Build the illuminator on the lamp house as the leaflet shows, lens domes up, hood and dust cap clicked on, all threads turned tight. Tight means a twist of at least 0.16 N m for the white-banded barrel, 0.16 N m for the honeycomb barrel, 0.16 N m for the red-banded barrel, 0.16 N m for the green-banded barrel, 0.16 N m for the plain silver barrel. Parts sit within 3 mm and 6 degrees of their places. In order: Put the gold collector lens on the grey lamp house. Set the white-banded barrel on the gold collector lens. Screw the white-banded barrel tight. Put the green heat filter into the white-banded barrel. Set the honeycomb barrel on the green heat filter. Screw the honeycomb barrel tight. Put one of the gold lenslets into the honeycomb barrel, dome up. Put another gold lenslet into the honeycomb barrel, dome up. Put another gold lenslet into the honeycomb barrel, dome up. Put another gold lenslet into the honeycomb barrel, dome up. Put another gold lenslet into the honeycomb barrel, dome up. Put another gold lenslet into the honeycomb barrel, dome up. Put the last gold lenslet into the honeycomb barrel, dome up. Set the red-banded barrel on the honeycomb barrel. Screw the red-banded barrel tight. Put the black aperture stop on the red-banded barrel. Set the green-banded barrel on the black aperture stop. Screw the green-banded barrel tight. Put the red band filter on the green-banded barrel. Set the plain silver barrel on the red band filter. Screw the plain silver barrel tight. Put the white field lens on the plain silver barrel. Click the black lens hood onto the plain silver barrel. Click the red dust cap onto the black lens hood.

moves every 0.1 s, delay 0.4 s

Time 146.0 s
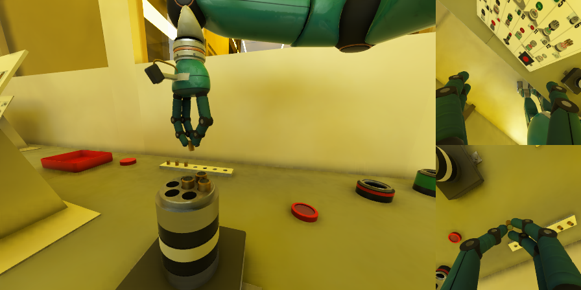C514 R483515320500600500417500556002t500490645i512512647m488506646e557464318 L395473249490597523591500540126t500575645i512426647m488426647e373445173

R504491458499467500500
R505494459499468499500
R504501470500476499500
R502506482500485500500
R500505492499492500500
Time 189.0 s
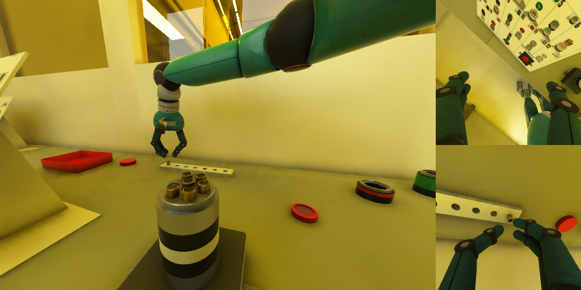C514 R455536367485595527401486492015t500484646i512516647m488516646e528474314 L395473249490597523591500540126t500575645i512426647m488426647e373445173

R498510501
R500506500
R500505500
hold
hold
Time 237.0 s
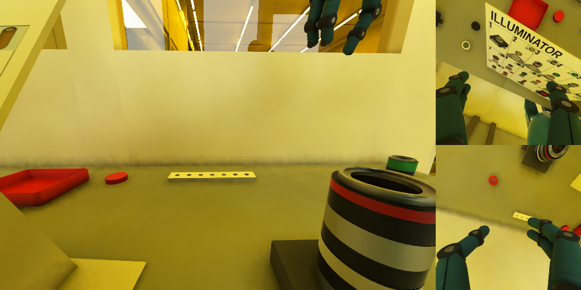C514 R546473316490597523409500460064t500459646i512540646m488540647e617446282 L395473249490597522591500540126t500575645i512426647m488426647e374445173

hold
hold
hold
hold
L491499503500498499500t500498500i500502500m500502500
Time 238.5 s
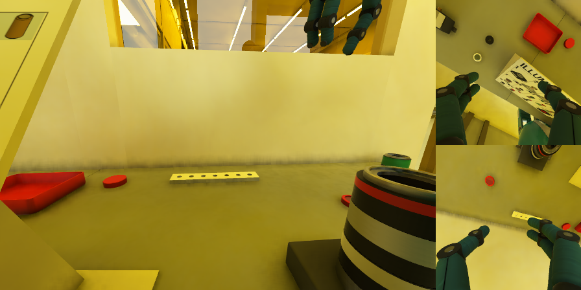C514 R546473316490597523409500460064t500459646i512540646m488540647e617446282 L372473259493598517581496558098t500559646i512444647m488444647e372447182

L467535515498488499500t500491500i500505500m500505500e498509519
L473540512498488498500t500491500i500504500m500504500e499509516
L477543510498488498500t500491500
L482546508498487499500t500499499i500504499m500504499
L486547506498487499500t500487498i500513498m500513498
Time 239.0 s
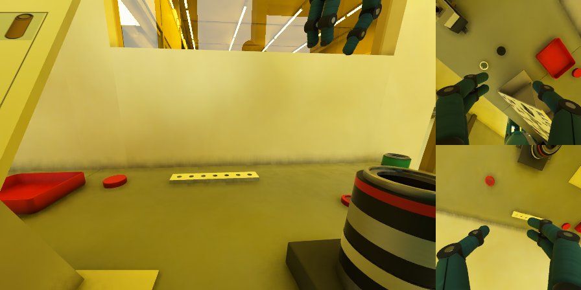C514 R546473316490597523409500460064t500459646i512540646m488540647e617446282 L349483269495599511565494576072t500549646i512460647m488460647e370451195

L490548504498488499500t500496499i500503499m500503499
L493549504498488499500t500484498i500509499m500509499
L495550503497488499500t500503501i500493501m500493501
L497548501497488499500i500494501m500494501
L498536501498491499500
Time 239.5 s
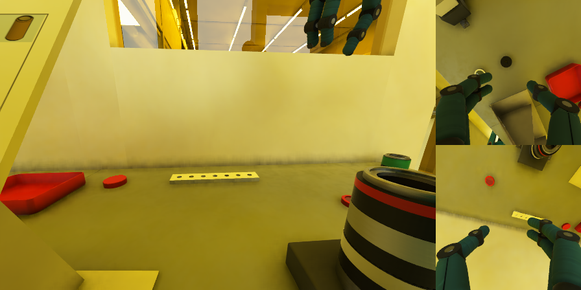C514 R546474316490597523409500460064t500459646i512540646m488540647e617446282 L337510274498600505543496590050t500536645i512469646m488469646e369460204

L499524500499494499500
L500511500500497500500
L500503500
hold
hold
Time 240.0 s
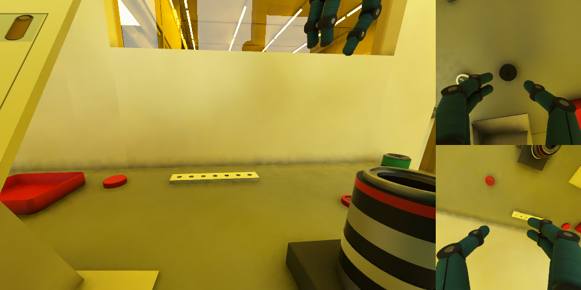C514 R546474316490597523409500460064t500459646i512540646m488540647e617446282 L335534275500600500524500597054t500536646i512465647m488465647e369470210

hold
L501507500
L502515500
L501518500
L500517500
L501514500
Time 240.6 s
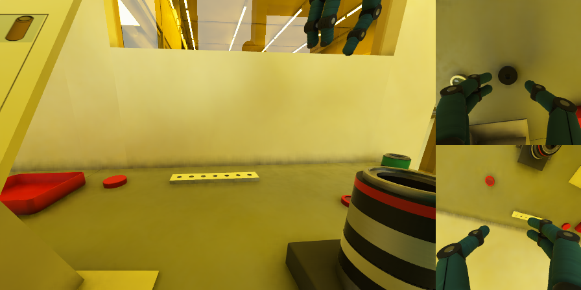C514 R546474316490597523409500460064t500459646i512540646m488540647e617446282 L335536275500600500522500598055t500537646i512465647m488465647e369471210

L501510500
L500507500
L500505500
hold
hold
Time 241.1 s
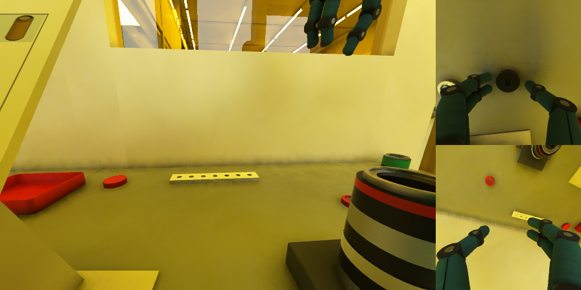C514 R546474316490597523409500460064t500459646i512540646m488540647e617446282 L335545276500600500522500598055t500537646i512465647m488465647e369474210

Lt500491500i500508500m500508500
L500500500t500498500i500501500m500501500
Lt500495499i500504500m500504500
Lt500491498i500507499m500507499
Lt500490498i500508499m500508499
Lt500491499i500507499m500507499
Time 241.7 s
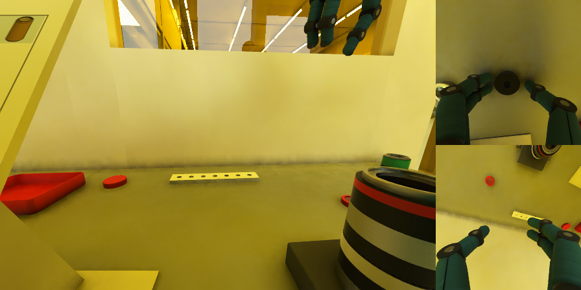C514 R546474316490597523409500460064t500459646i512540646m488540647e617446282 L335546276500600500522500598054t500536646i512465647m488465647e369475210

Lt500493499i500506499m500507499
Lt500493499i500506499
L500499500t500493498i500507499m500507499
L500491500t500492498
L500480500500502500500
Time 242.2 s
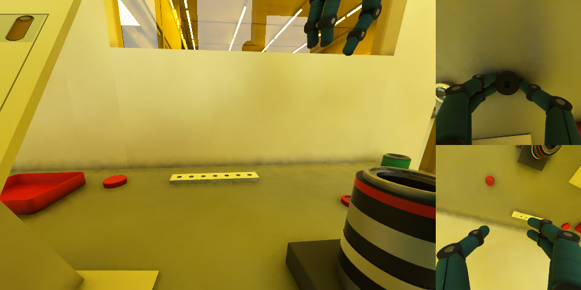C514 R546474316490597523409500460064t500459646i512540646m488540647e617446282 L335546276500600500522500598038t500527645i512472646m488472646e369475210

L501465500500506500500
L503453501500510499500
L506448501500511499500e501477498
L509449500499511500500e502476498
L512450500499511500500
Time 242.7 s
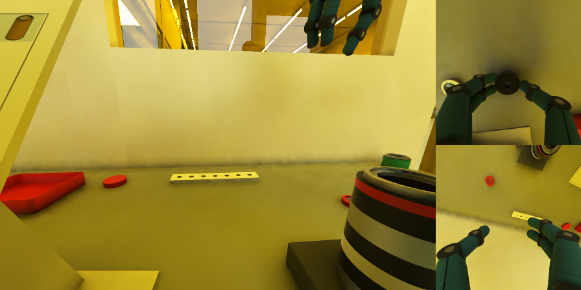C514 R546474316490597523409500460064t500459646i512540646m488540647e617446282 L335537275500600500526500597037t500527645i512473646m488473646e369471209

L515450500500511500500
L519452500500512500500
L523454500500512499500
L527456500500511499500
L530457500500511500500
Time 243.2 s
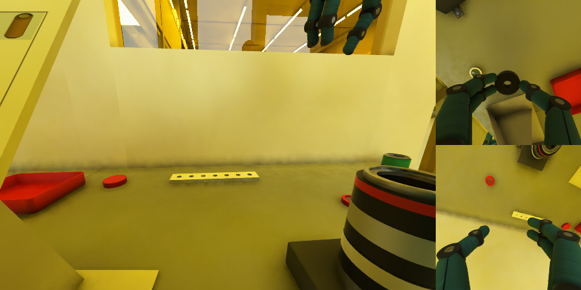C514 R546473316490597523409500460064t500459646i512540646m488540647e617446282 L341508275500600500546500589037t500527645i512473646m488473646e370459207

L534460499499512500500
L537463499499512499500
L540467500500511499500e505483501
Re501498498 L543470500500511500500e507479500
L545474499500511500500e509477501
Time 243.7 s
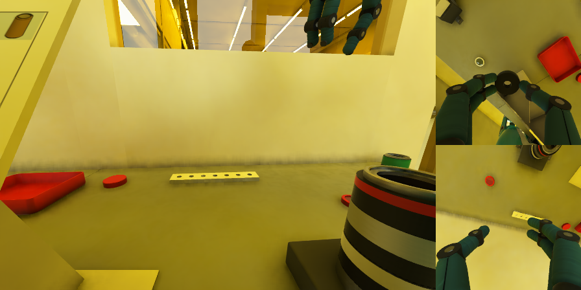C514 R546473316490597523409500460064t500459646i512540646m488540647e617446282 L357484275500600500565500576037t500527645i512473646m488473646e372450206

L546478499499511499500e509480502
L548479499500512499500e509482504
L549483499500512499500e509484506
L550487499500511499500e509486507
L551488499500511499500e511484508
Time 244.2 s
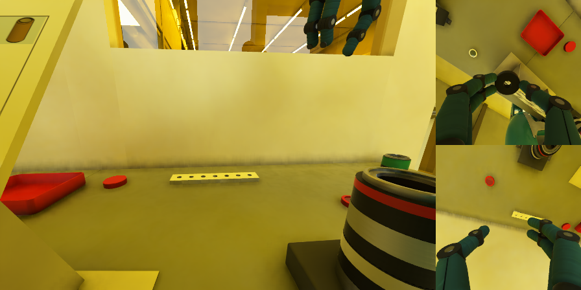C514 R546474316490597523409500460064t500459646i512540646m488540647e617445281 L381469275500600500580500560037t500527645i512473646m488473646e376440207

L551493499499511499500e511487512
L552495499500512500500e511489514
L552498499500512500500e512490516
L552502498500511499500e513491518
L551507498500511499500e514493520
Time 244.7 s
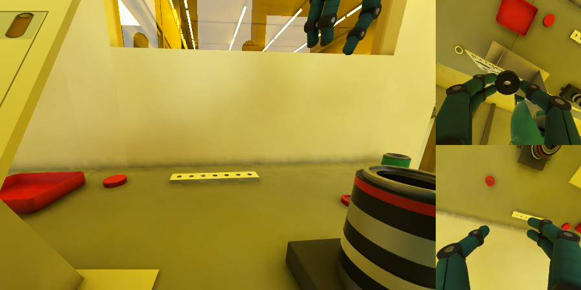C514 R546473316490597523409500460064t500459646i512540646m488540647e617445282 L409461274500600500591500541037t500527645i512473646m488473646e381431211

L548510499500511499500e513494518
L534513499500508499500
L520511499500505499500
L508508500500503499500
hold
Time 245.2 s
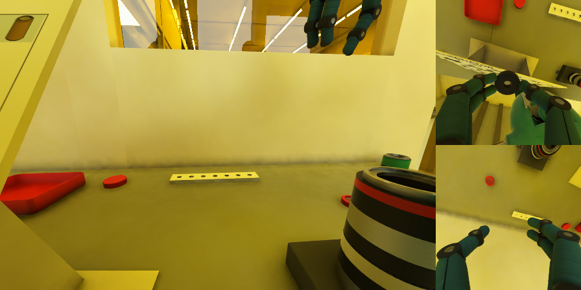C514 R546474316490597522409500460064t500459646i512540646m488540647e617445282 L437464273500600500598500520037t500527645i512473646m488473646e389426221

hold
hold
B499498500
L500500500 B496493500
B492487499
B487481499
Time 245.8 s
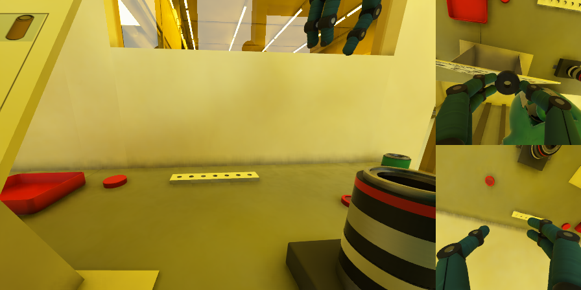C514 R546474316490597523409500460064t500459646i512540646m488540647e617445281 L443467273500600500599500515037t500527645i512473646m488473646e390427224

B484475499
B482471499
B480468499
B479467499
B479467498
